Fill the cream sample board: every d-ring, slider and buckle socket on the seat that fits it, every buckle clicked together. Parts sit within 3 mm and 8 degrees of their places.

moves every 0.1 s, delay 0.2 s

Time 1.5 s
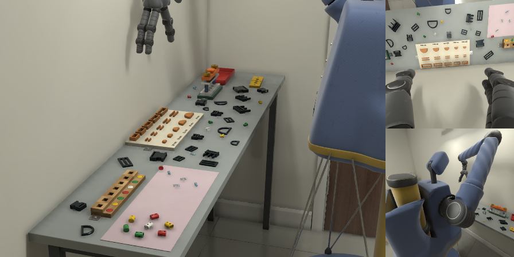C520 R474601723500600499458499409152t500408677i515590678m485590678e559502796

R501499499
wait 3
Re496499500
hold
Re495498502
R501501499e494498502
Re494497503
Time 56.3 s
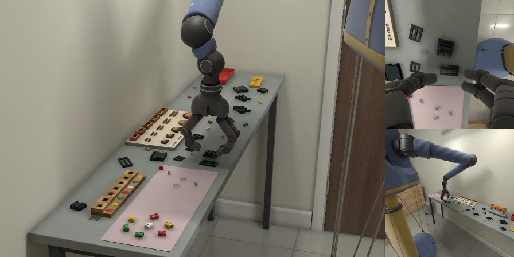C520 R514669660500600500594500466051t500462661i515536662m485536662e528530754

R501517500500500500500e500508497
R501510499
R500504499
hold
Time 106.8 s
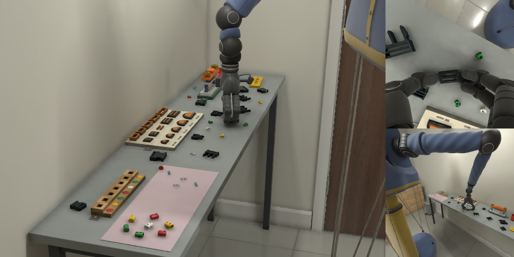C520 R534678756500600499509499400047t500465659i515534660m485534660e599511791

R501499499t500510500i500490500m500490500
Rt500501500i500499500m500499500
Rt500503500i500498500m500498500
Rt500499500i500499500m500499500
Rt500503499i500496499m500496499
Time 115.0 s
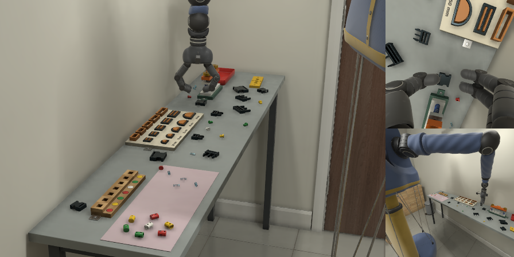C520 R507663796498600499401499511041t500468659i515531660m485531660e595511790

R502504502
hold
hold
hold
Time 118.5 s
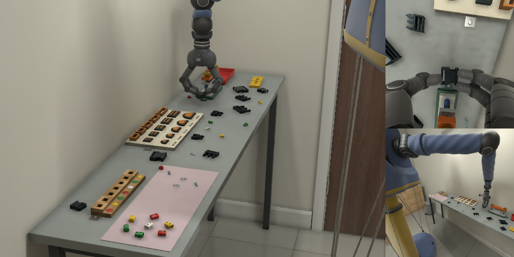C520 R510667803499600501403499523030t500472659i515525660m485524660e594512790

Rt500507497
hold
hold
R502497498500498500500
R503496496500494500500
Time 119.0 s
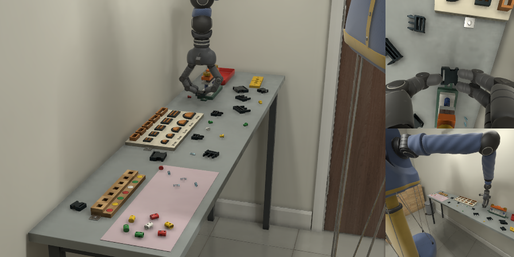C520 R510667803500600501403500523030t500473659i515525660m485524660e595511790

R506496492499485500500
R509497488499476500500
R512498484499468501500
R515499481499461501500
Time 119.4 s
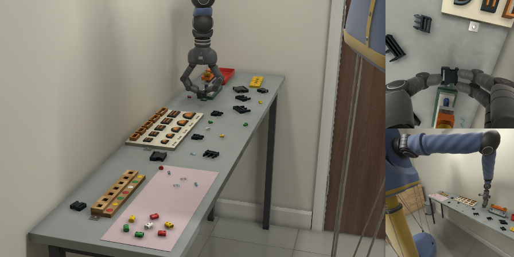C520 R511666802500600500401500512030t500473659i515525660m485524660e596511791

R515499481499460500500
R514501481498462500500
R511508485498469501500
R509514489499478501500
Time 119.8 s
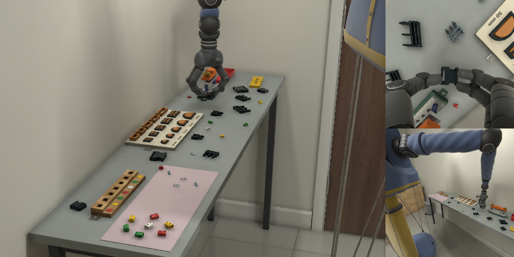C520 R517666794499600499410499457030t500473659i515525660m485524660e601509791

R505512494500487500500
R503508497500495500500
R502503498
hold
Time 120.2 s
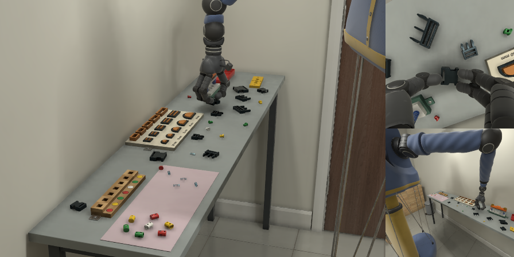C520 R520671789499600498431498428030t500473659i515525660m485524660e600510791

hold
hold
R500502500
R500505500500499500500
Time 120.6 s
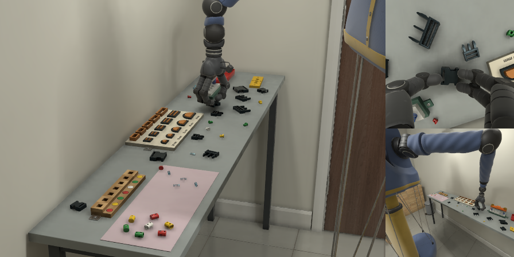C520 R520673789499600497431498427030t500473659i515525660m485524660e600510791

R500506499
R500506499
hold
hold
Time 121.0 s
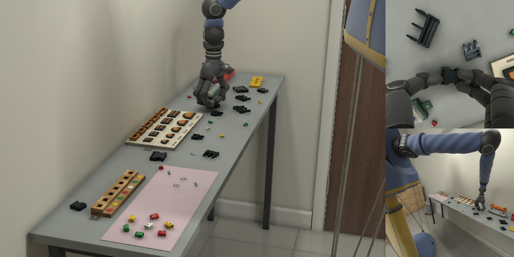C520 R520675789500600497432498427030t500473659i515525660m485524660e598511791

hold
R501499499t500505498i500496499m500496499
Rt500502499i500499499m500498499
Rt500499500i500501500m500501500
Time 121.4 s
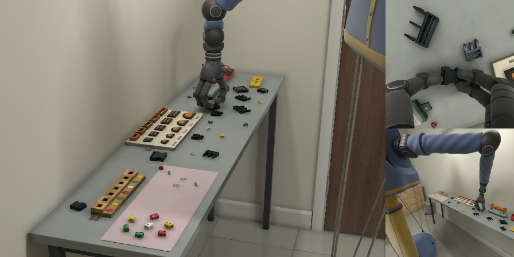C520 R520676789499600497432498427030t500472659i515525660m485524660e598512791

Rt500498500i500503500m500502500
Rt500496500i500504500m500504500
Rt500495500i500505500m500505500
Rt500497500
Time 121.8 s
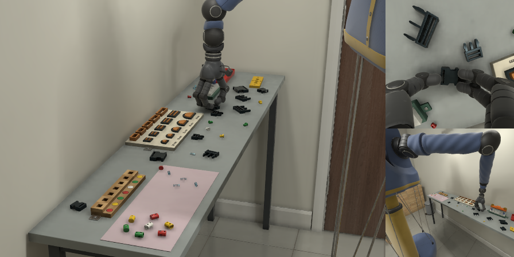C520 R520676789499600497432498427032t500471659i515526660m485525660e598512791

Rt500499500
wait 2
R501497499
R501492499500502500500
R501486498501505500500
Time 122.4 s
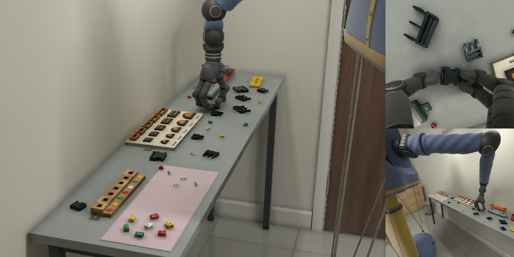C520 R520676789499600497432498427040t500468659i515530660m485530660e598512791

R500480497502513499500
R498477497504522497500t500498500i500502500m500502500
R497482495506532496500
R496490494507539496500t500499500m500502500e481503498
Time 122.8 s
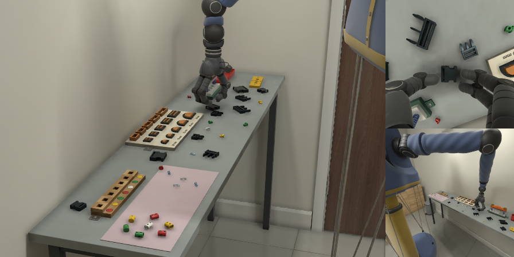C520 R520671789500600499425499434040t500468659i515530660m485530660e600510791

R496494494509541496500e478507495
R495493494511546497500e475509495
R498494493511544498500
R497493494511541499500
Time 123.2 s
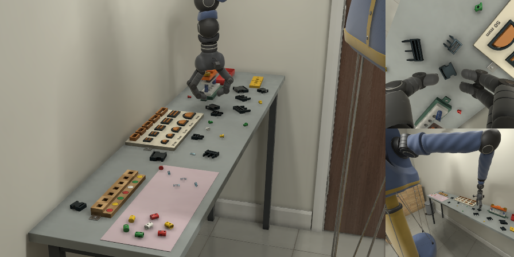C520 R518666787506600507402508481043t500467659i515532660m485532660e596510790

R498495495511535500500
R498498496510528500500
R499502497506518500500
R499506497503508500500
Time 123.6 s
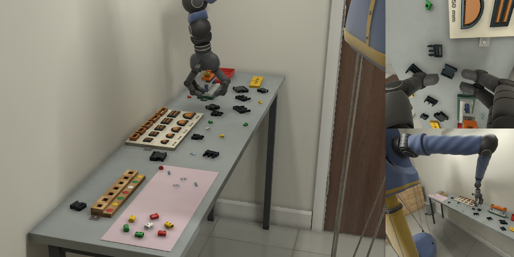C520 R517664785515598516410507544043t500467659i515532660m485532660e588514789

R501504498501503500500
hold
hold
R502503499
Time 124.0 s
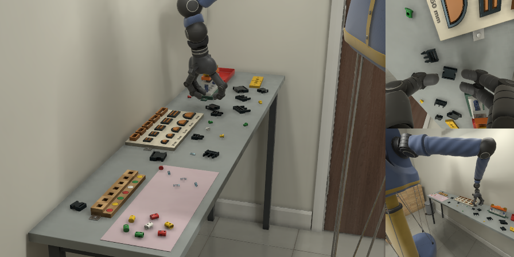C520 R516666785518597518420504559043t500467659i515532660m485532660e584516787

R502510499501500501500
R501517499
R501521499501501500500
R501517500e487509495
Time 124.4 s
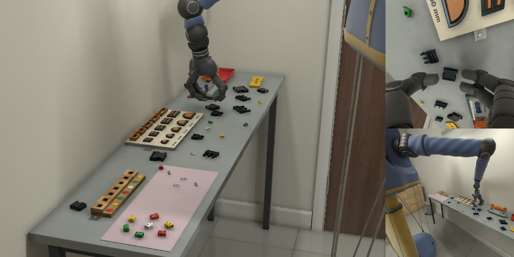C520 R517669785518597519420503559043t500467659i515532660m485532660e584517787

R501511499500500501500t500506500i500496500m500496500e491504497
Ri500495500m500495500
R502499499t500506500m500495500
Ri500495500m500495500
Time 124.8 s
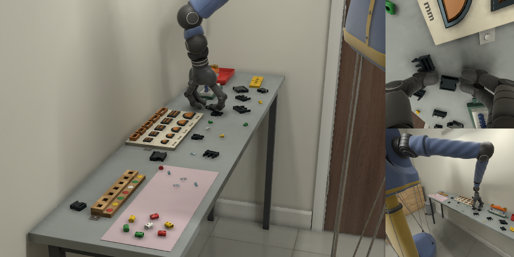C520 R517677785518597519420503560041t500468659i515532660m485531660e580520785

R501499499t500502500i500495500m500495500
Rt500497500i500495500m500500499
Rt500499499i500500499m500498499
Rt500502498i500500499m500497499
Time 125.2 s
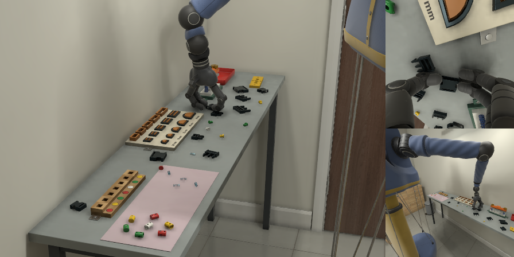C520 R517677785517597519420502560031t500473659i515526660m485527660e580520786

Rt500502499
Rt500503499i500499500m500497499
R501497499t500503499m500496499
R501496499t500504499i500498500
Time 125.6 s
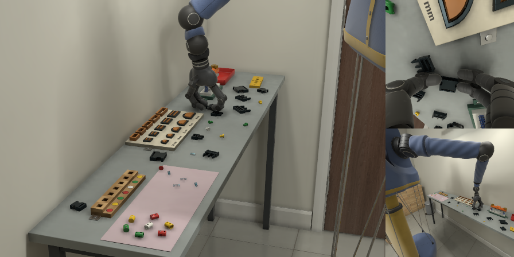C520 R517677785517597519420503560031t500472658i515524659m485526660e580520786

Ri500498500m500495499
R501497499499500501500t500505498m500494498
R500497499497500503500t500505498i500498500m500493498
R500495498491500508500t500506498i500498499m500492497
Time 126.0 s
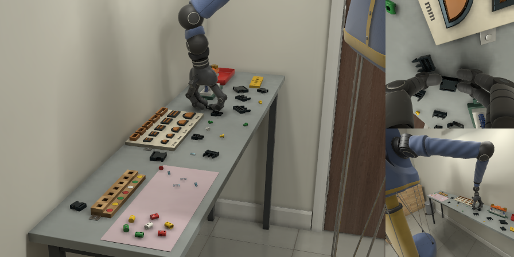C520 R517677784517597519420503560030t500472659i515522659m485527660e580520786

R500492497485500514500i500497499
R501489498481501519500t500507497m500491496
R501488499479501522500t500508497i500497499m500490496
R502489501480500521500
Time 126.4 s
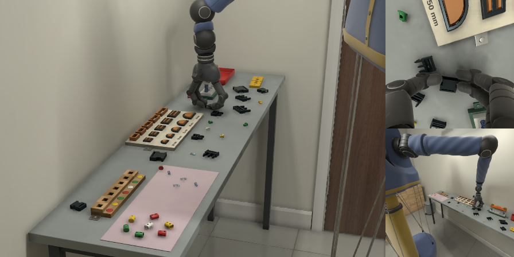C520 R516675784503600503420501560028t500473659i515520658m485527661e590515789

R504492503482500518500
R505494504484500516500t500508496i500499500m500488496
R505493504487500514500
R505490502491500510500
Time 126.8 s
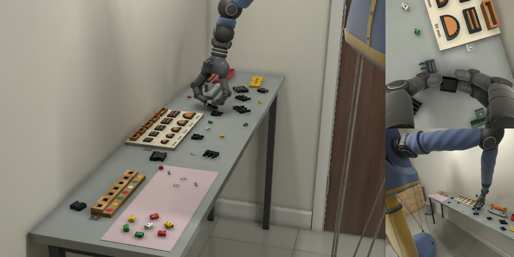C520 R516671784476594476421496561027t500473659i515518658m485527661e607506792

R503486501494500506500
R502484500497500503500t500507497m500489495
R501483499t500506497i500501500
R501487499t500506498
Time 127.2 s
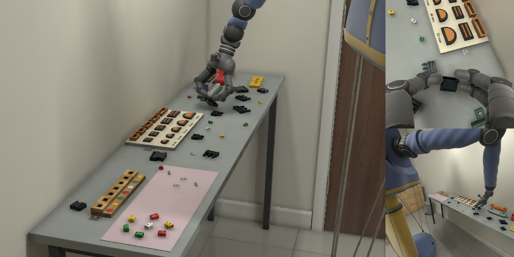C520 R517667785465587465421493561026t500474659i515517658m485527662e613503793

R500491499t500505498i500501501m500490496
hold
hold
hold
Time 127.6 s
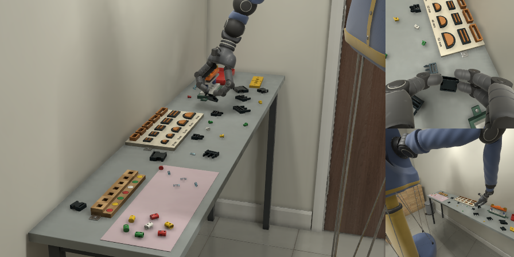C520 R517662785465587465421493561027t500474659i515518658m485527662e616500793

hold
R499497496500502501500t500505498i500501500
R495496490501505502500
R485494477502512505500
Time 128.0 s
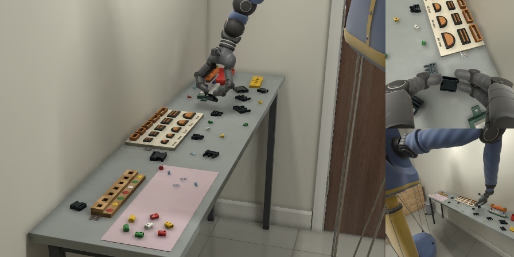C520 R517662785465587465421493562027t500474659i515518659m485527662e616500793

R476491463503519508500m500490495
R469489453503525511500
R464488448502528514500i500499500
R462488446501528516500
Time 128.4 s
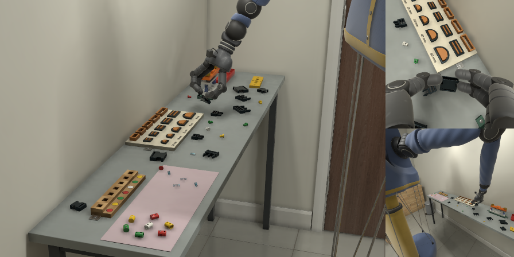C520 R508660773451584477438485577027t500473659i515519659m485527661e618499793

R462488445500528517500t500506497
R465489448499526517500
R467491451498523518500e449541491
R468493457498520518500
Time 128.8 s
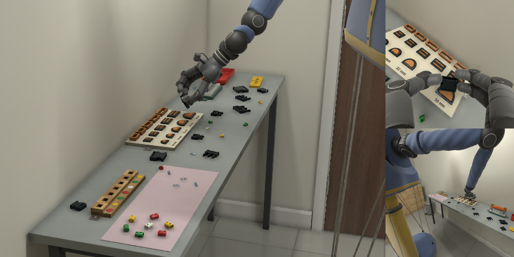C520 R491655750429570503479475595027t500473660i515518659m485526661e609506792

R467496464498517516500
R469502468498515514500
R468508477499512512500
R468515486499508509500
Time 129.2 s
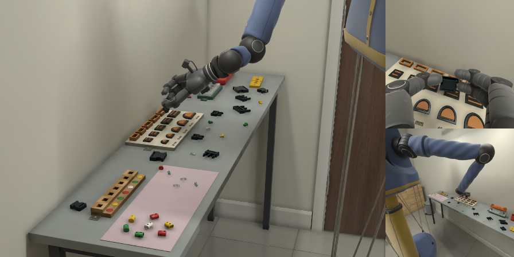C520 R476653734418553522512479597027t500473660i515518659m485526661e587525787

R477514494500504506500m500491496e474526483
R488508499e486511491
R496502500
hold
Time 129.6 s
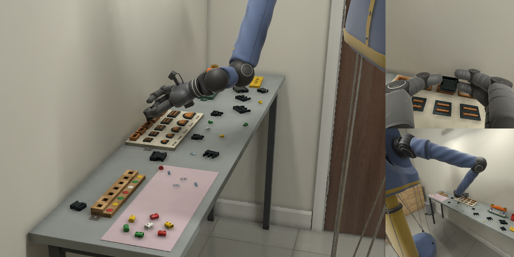C520 R464658729415544529524482595027t500473660i515518659m485526661e572541778

hold
hold
R499500499499500498500
R497502500498500496500
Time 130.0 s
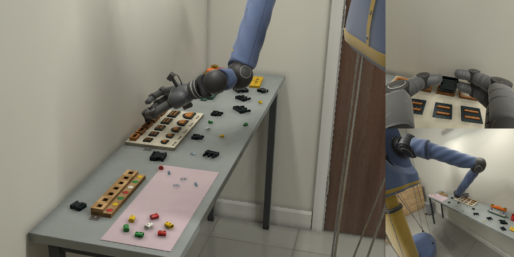C520 R463659729415544530524482595027t500473660i515518659m485526661e570542777

R497502500498500495500
R497501500498500496500
R499501500
R500502500
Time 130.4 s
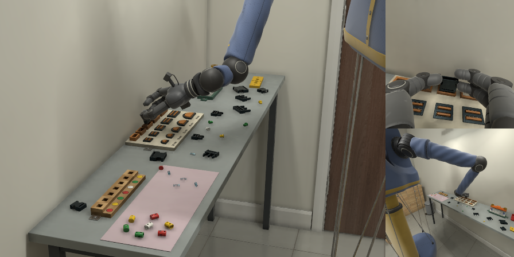C520 R462660729418549529523483596027t500473660i515518659m485526661e571540778

R499501499
R498500497500500501500
R501501497501499507500
R505501497503499513500e497532488
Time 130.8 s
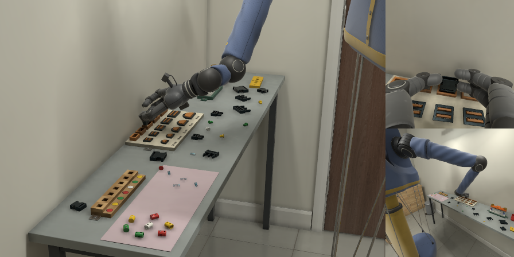C520 R461662730418550528523484596027t500473660i515518659m485526661e571539778

R507501498504499515500e497539484
R509502499501500515500
R509503500498500515500
R507502501498500511500e503525490
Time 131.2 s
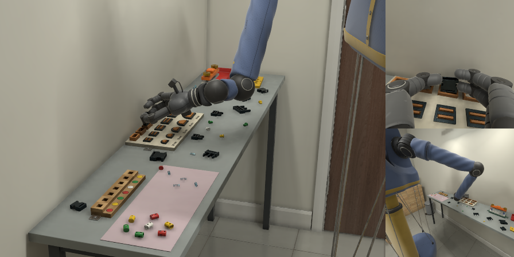C520 R462662729410535528524485596027t500473660i515518659m485527661e570550774

Re504513496
hold
hold
R501499499
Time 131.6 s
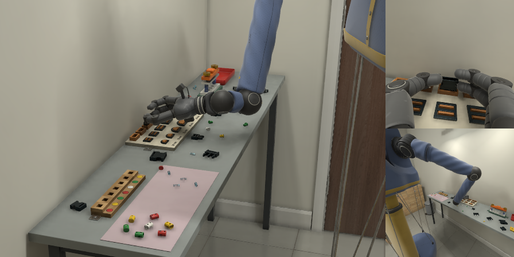C520 R464663730407524527525491596027t500473660i515518659m485527661e571558770

R501500499t500504499m500493497e505504500
R501501499t500501499m500497499
R502501499t500499500i500501500m500501500
Rt500498500i500502500m500503500
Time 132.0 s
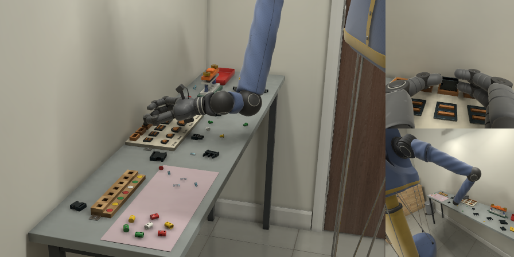C520 R464664730407524527526490596027t500473660i515518659m485526661e571559770

Rt500496500i500504500m500504500
R505496497t500494500i500510501m500507500
R511493496t500496499i500510501m500503499e511501504
R522486494501500500500i500508501e519500507
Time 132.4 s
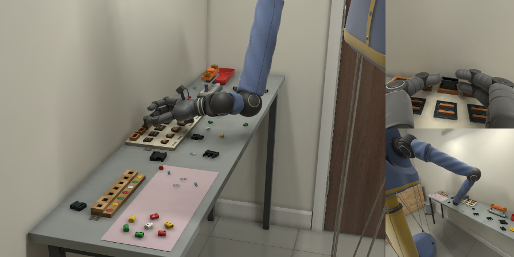C520 R464664729407524527526490596032t500470660i515521659m485529661e572560770

R532481494502500499500t500498499i500502501m500497499e520494510
R538482502506499495500t500501500m500497500e527486515
R540486513511497491500t500503500i500501500m500499500e530477519
R541492528517494486500t500505499i500499499m500500499e528462523
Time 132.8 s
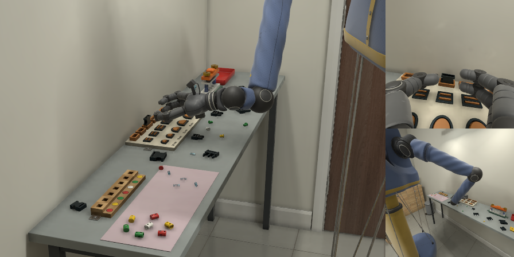C520 R475659728408526528525487596041t500467658i515529660m485531660e578559773

R539498538521492482500t500502500i500499500m500499500e525451524
R539499544522491480500t500501500i500498500m500498500
R540500545522490479500t500502499i500497499m500496499
R541500545522488478500t500499500i500501500m500499500
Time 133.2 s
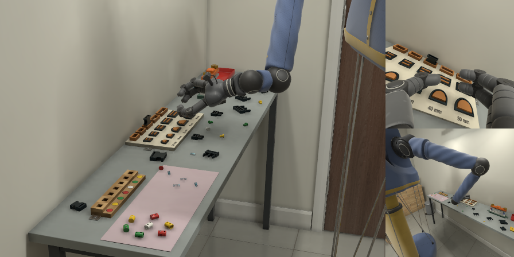C520 R492657741412539529510457590036t500470658i515528660m485529660e590544783

R541499545521487478500t500499500i500501500
R540499545519485478500t500499501
R540500544518484478500
R540500546518484478500m500501500
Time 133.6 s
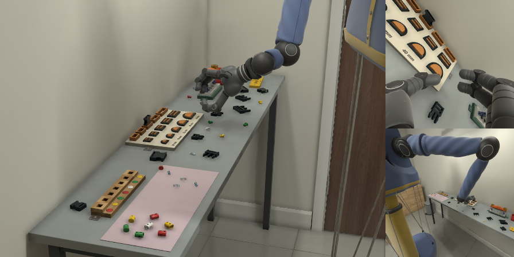C520 R510658762422556530477431569035t500470658i515528659m485528660e603520791

R539500544517483478500
R540500545516481477500
R540500545515480478500
R540500546513479478500e518471498
